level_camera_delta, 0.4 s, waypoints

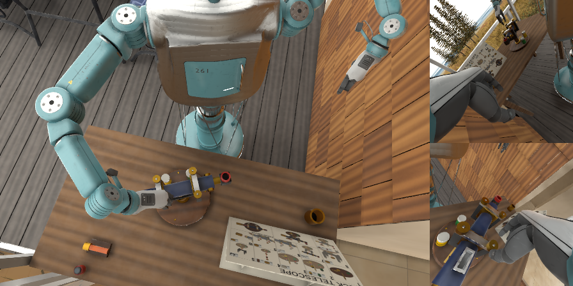R -154 869 117, 0 100 0, 100 0 9, 24, tips 15 20 124, 15 74 126, 6 44 74. L 481 817 525, 0 100 0, 56 0 83, 33, tips 15 -14 124, 15 -80 125, 6 -44 74. Base. Camera 1122, 2 94 34, 100 -2 0

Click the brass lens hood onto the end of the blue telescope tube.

R518490507500524500510t500493500i500507500m500501500 L500500500500500500501t500500500i500500500m500500500 B500500500
